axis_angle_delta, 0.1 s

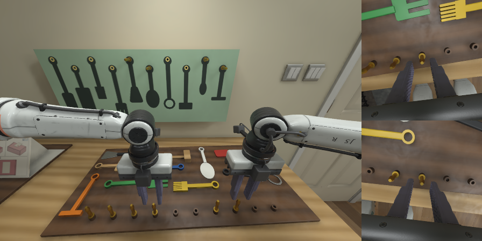R 397 -196 105, 1 0 -100, 0 -100 0, 34. L 387 84 104, 0 0 -100, 0 -100 0, 34. Base. Head -1 27. Camera 162 -2 491, 89 -1 -45, -1 -100 0

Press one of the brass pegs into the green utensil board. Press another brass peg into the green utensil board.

right position: -0.3 -0.1 -0.7; rotation: -0.50 -0.58 0.65 0.1
left position: -0.2 0.0 -0.5; rotation: -0.96 -0.25 -0.13 0.2
base: 0.0 0.0 0.0
